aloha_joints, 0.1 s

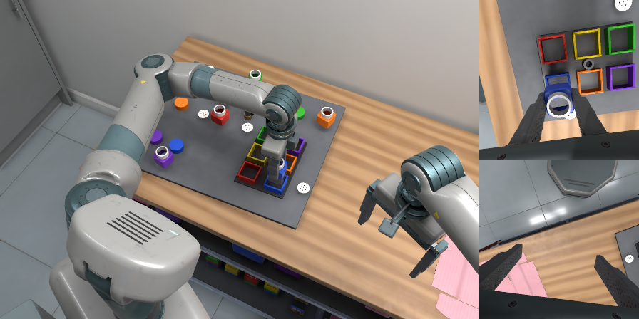R joints 112 32 -90 112 -68 94 -99, 509 -115 1098, 0 0 -100, 0 100 0, 128. L joints 74 49 -71 118 84 -101 7, 530 248 906, 0 0 -100, 87 50 0, 43. Torso joints 664. Base. Camera 68 -253 1958, 31 46 -83, 81 -59 -2
[1.297, 0.849, -1.241, 2.067, 1.461, -1.759, 0.129, 0.34, 1.961, 0.565, -1.568, 1.961, -1.187, 1.640, -1.732, 1.00, 0.664, 0.000, 0.000, 0.000]

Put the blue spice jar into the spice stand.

[1.289, 0.852, -1.244, 2.065, 1.452, -1.752, 0.124, 0.29, 1.961, 0.565, -1.568, 1.961, -1.187, 1.640, -1.732, 1.00, 0.664, 0.000, 0.000, 0.000]
